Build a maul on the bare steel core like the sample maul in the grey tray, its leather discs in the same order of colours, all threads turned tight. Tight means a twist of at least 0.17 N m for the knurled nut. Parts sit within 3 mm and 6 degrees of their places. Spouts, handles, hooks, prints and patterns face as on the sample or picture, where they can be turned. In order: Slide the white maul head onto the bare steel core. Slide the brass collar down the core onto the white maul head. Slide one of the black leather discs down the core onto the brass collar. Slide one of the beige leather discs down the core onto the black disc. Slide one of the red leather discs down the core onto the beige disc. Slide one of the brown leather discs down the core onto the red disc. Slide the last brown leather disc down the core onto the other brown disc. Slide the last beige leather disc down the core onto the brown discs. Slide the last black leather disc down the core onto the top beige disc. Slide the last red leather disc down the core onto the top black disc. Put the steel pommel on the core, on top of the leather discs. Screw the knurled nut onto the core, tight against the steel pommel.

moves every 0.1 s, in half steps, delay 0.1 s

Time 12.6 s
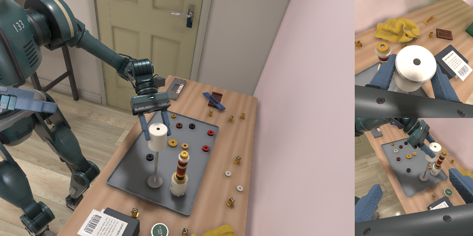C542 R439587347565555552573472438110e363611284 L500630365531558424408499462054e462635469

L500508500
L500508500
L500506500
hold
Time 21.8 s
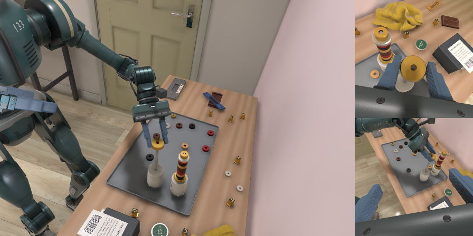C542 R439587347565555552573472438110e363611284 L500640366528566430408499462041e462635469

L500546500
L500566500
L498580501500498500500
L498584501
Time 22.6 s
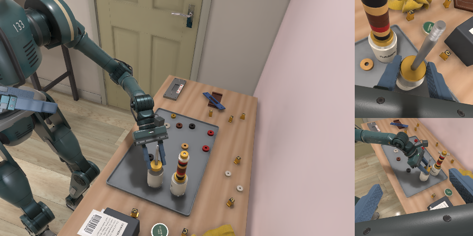C542 R439587347565555552573472438110e363611284 L500668366528566430408498461041e454643472

L498514501
L500504500
hold
hold
L500502500500500500512
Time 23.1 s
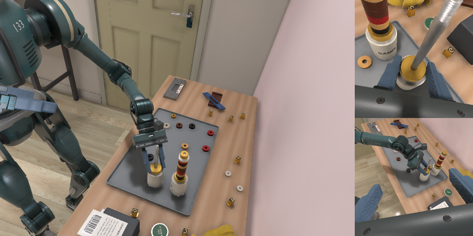C542 R439587347565555552573472438110e363611284 L500670366529565430408499461041e452644472

hold
hold
hold
L496498509500500500510
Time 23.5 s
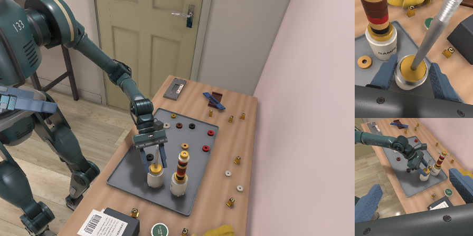C542 R439587347565555552573472438110e363611284 L500671366529565430408499461053e452644472

L489492525
L482486545500500500489
L475484565
L472490580501498502500
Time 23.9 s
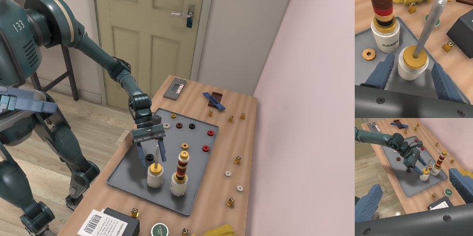C542 R439587347565555552573472438110e363611284 L497669373529566430408499461057e451644478

L475504590505494504500
L479522588507490505500
L485536575509490504500
L491542553509490504500
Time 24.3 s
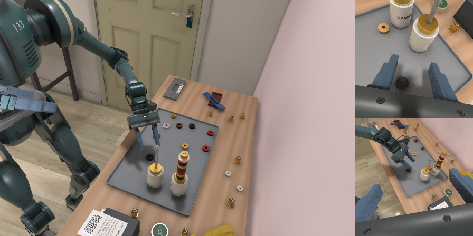C542 R439587347565555552573472438110e363611284 L493670389531568433410498457051e445638494

L499540526506492503500
L502528508504496502500
L501514502
hold
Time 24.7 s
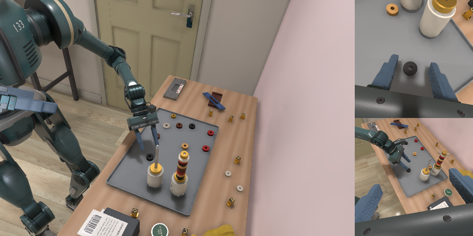C542 R439587347565555552573472438110e363611284 L492678397532572439412498452051e442638498

hold
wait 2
L502518492
L506538487
L506546487
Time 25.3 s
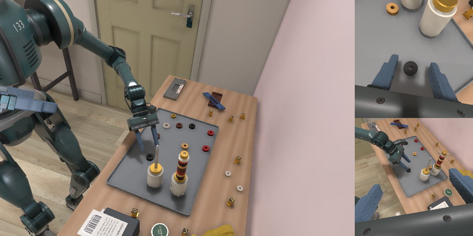C542 R439587347565555552573472438110e363611284 L492679396532572439412498452051e442639498

L504542491
L501538497
L500530500
L500518500
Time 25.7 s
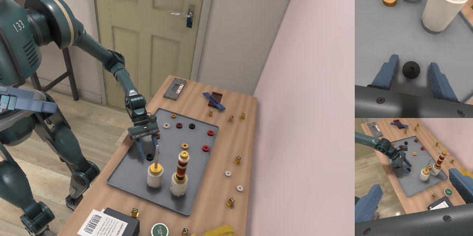C542 R439587347565555552573472438110e363611284 L493688394532572439412498452051e440642494

hold
hold
L500500500500500500472
hold
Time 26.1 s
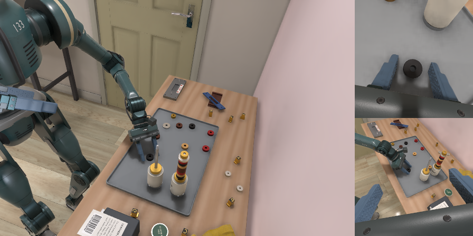C542 R439587347565555552573472438110e363611284 L493691394532572439412498452051e440643494

hold
hold
hold
hold
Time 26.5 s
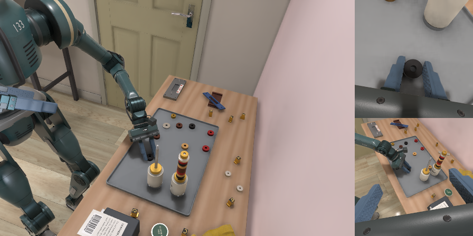C542 R439587347565555552573472438110e363611284 L493691394532572439412498452029e440643494

L500496500500500500493
L500480500
L500460500
L501436497
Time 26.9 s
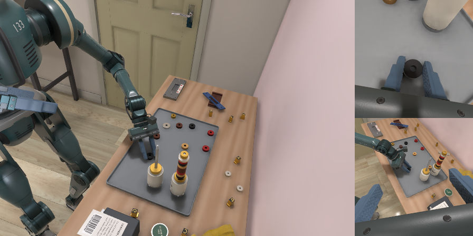C542 R439587347565555552573472438110e363611284 L493688394532572439412498452029e440643494

L502418492
L503408482500502500500
L506406474500504500500
L508408466500506500500
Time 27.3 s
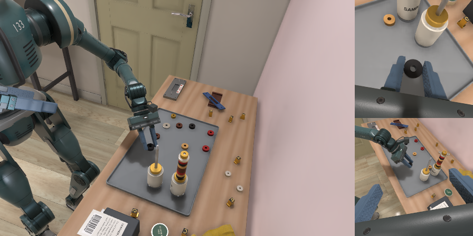C542 R439587347565555552573472438110e363611284 L494671391532572438412499453029e444639494

L508408458500508500500
L506410455500508500500
L506412455500506500500
L507418457500506500500
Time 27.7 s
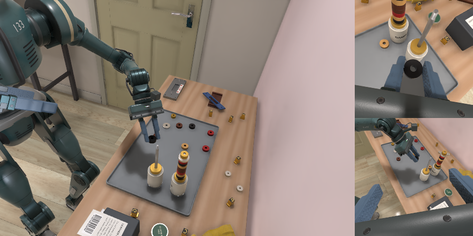C542 R439587347565555552573472438110e363611284 L495653384529572437410499457029e454637486

L508428461500506500500
L506446471
L503464482500502500500
L502482492500502500500
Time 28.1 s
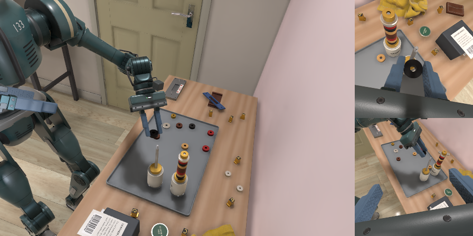C542 R439587347565555552573472438110e364611284 L496638376526572436408499461029e463633475

L501494497
hold
hold
L509500479
L517502461
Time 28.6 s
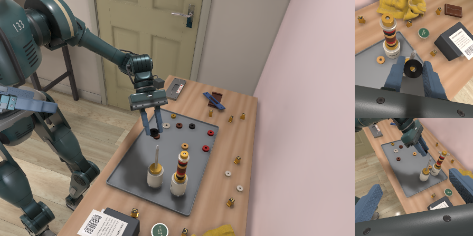C542 R439587347565555552573472438110e363611284 L497636375526572436408499462029e464632474

L519506457
L515508466
L508510482
L503514494
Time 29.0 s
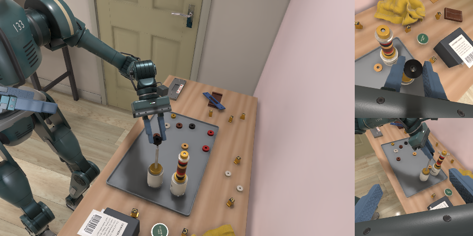C542 R439587347565555552573472438110e363611284 L500637367526573436408499462029e466632466

L501516497
L500518500
L500530500
L500548500
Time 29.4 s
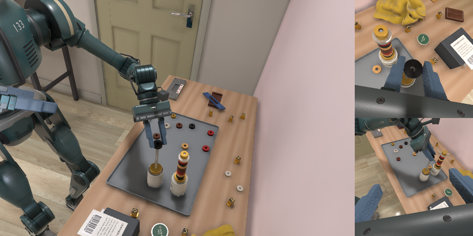C542 R439587347565555552573472438110e363611284 L500640366526572436408499462029e465633466

L500568500
L500582500
L500586500
L500582500
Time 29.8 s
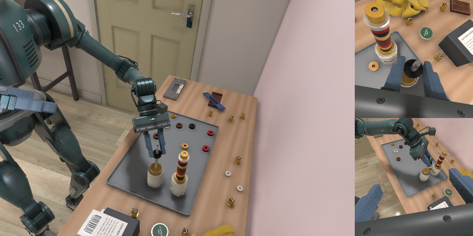C542 R439587347565555552573472438110e363611284 L500651366526572436408499462029e461637468

L498562501
L500538500
L500518500
L500506500
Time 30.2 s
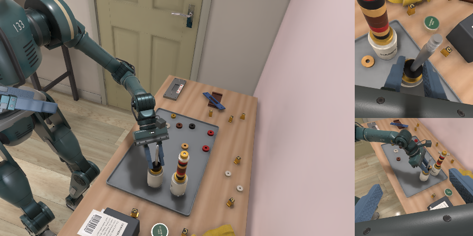C542 R439587347565555552573472438110e363611284 L500667366526572436408499462029e457641469

hold
hold
L500502500500500500512
hold
hold
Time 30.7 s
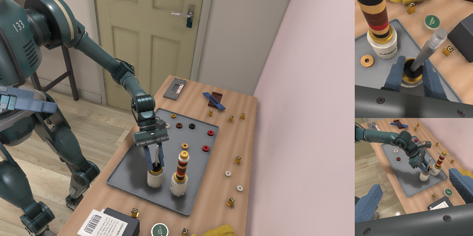C542 R439587347565555552573472438110e363611284 L500667366526572436408499461030e457641469

hold
L497496511500500500510
L488490528
L488486551500498500500
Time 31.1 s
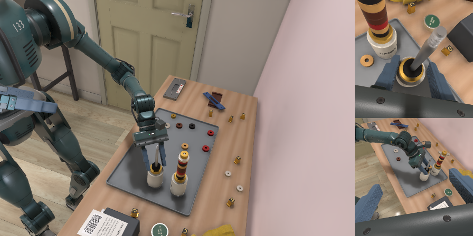C542 R439587347565555552573472438110e363611284 L500667366526572436408499461050e456641470

L494486575500496500500
L513492587498490501500
L540502590497484499500
L560512588499480498500
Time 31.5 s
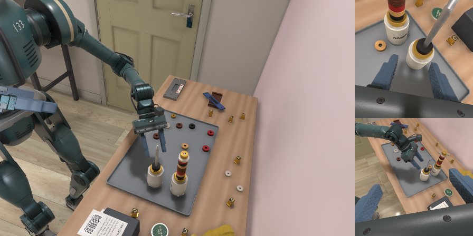C542 R439587347565555552573472438110e363611284 L499665378528572436409499459051e454638484

L567516586499480498500
L569518585500480500500
L569520585498482501500
L565526578497482499500
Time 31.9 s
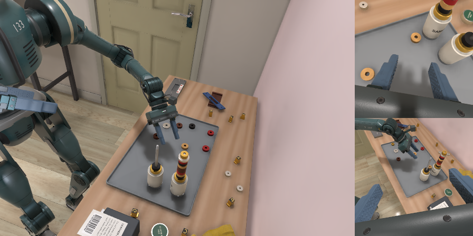C542 R439587347565555552573472438110e363611284 L513668399538571441416499445051e451634495

L560536569499480498500
L547538549499480498500
L529538527499484498500
L515528510499490498500
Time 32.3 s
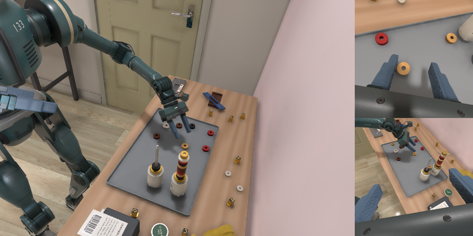C542 R439587347565555552573472438110e363611284 L525674412545570445424498435051e449632498

L505512501
L502502499500498500500
hold
hold
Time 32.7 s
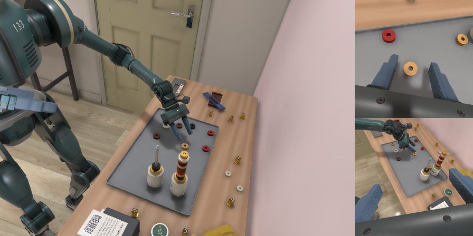C542 R439587347565555552573472438110e363611284 L528679414549570447428498431051e448634497

hold
L503518494
L507538489
L509546488
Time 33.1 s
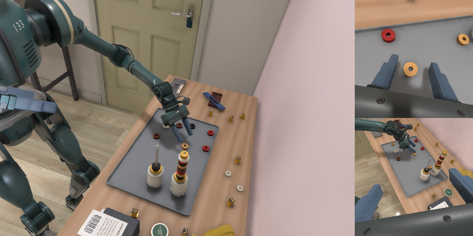C542 R439587347565555552573472438110e363611284 L528680414549570448428498431051e448635496

L507544492
L502538496
L500530500
L500518500
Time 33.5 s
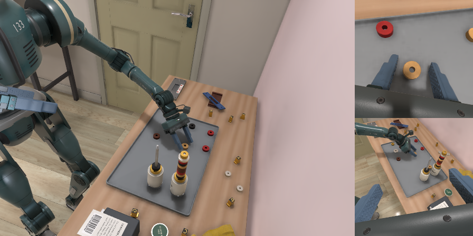C542 R439587347565555552573472438110e363611284 L530690412549570448428498431051e448638492

hold
hold
L500500500500500500472
hold
hold
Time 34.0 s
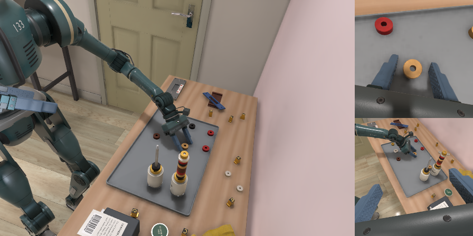C542 R439587347565555552573472438110e363611284 L529691412549570448428498431051e448639491

hold
hold
hold
L500496500
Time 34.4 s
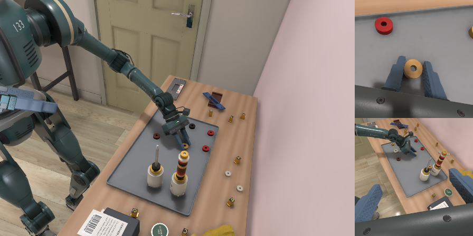C542 R439587347565555552573472438110e363611284 L529691412549570448428498431029e448639491

L500478500500500500493
L500456500500500500504
L494432494
L487412485
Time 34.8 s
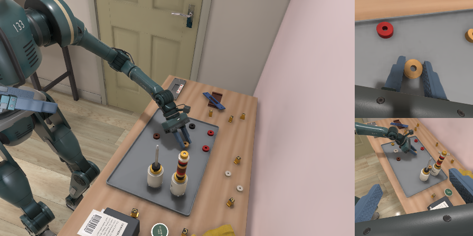C542 R439587347565555552573472438110e363611284 L529687412549570448428498431029e448638492

L475408468500508500500
L463412455500516500500
L453422442500520500500
L446428434500520500500
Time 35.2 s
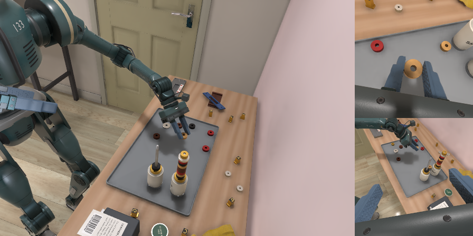C542 R439587347565555552573472438110e363611284 L526671408547570446426498433029e451634494

L444434431501520502500
L445434432500520500500
L443434433500520500500
L444434435500518500500
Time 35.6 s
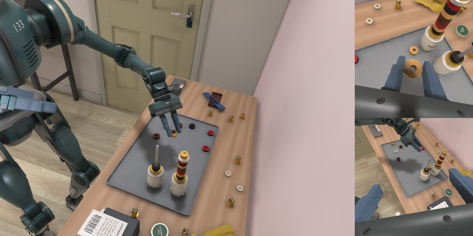C542 R439587347565555552573472438110e363611284 L513653392538570439416499446029e456632490

L447436436498518501500
L454444443498516501500
L464456456500512500500
L474470471500508500500
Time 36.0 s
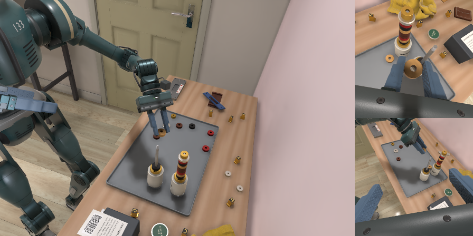C542 R439587347565555552573472438110e364611284 L502640379530569434409499458029e462631481

L488486486
L497496495500502500500
hold
hold
